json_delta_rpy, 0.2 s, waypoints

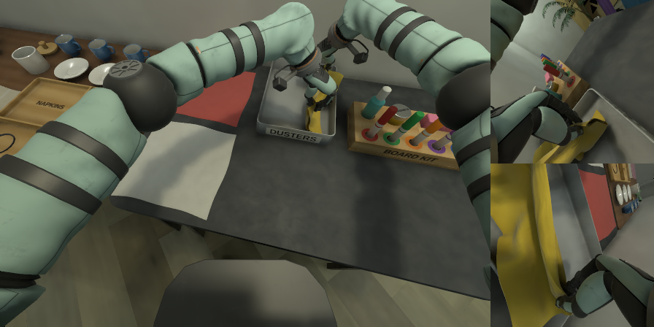R 735 -234 65, 32 -39 -86, 21 92 -34, 1, tips 14 21 104, 17 33 102, 4 36 104. L 561 -180 85, 13 -3 -99, 22 97 0, 0, tips 13 -34 103, 19 -45 105, 4 -45 104. Base. Head 0 49. Camera 183 -1 468, 48 0 -88, 0 -100 0

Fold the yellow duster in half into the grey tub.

{"right": {"position": {"x": 0.3, "y": 3.0, "z": -2.1}, "grip": 0.00, "thumb": {"thumb_x": -0.1, "thumb_y": 15.4, "thumb_z": -4.0}, "index": {"index_x": -1.7, "index_y": -6.0, "index_z": -3.3}, "middle": {"middle_x": 0.8, "middle_y": -2.8, "middle_z": -2.1}}, "left": {"position": {"x": 0.8, "y": 2.4, "z": -1.9}, "rotation": {"roll": -0.1, "pitch": -0.1, "yaw": 0.0}, "thumb": {"thumb_x": 1.5, "thumb_y": -12.9, "thumb_z": -5.1}, "index": {"index_x": -2.0, "index_y": 11.0, "index_z": -4.7}, "middle": {"middle_x": 0.4, "middle_y": 2.1, "middle_z": -1.0}}, "base": {"forward": 0.0, "left": 0.1, "turn_left": 0.0}, "head": {"pan": 0.1, "tilt": 0.0}}
